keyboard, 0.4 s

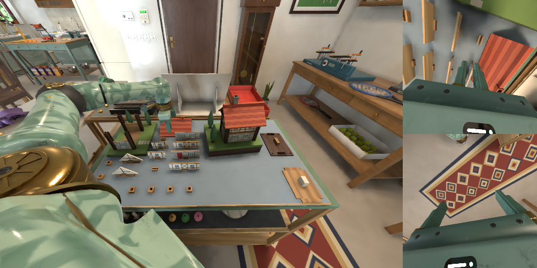R 476 295 -274, 1 100 0, 35 0 94, 110. L -163 431 521, 0 100 0, -8 0 100, 16. Base. Head 39 42. Camera 538, 0 67 74, 100 0 0

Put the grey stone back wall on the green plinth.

B 2 -3 -1.4
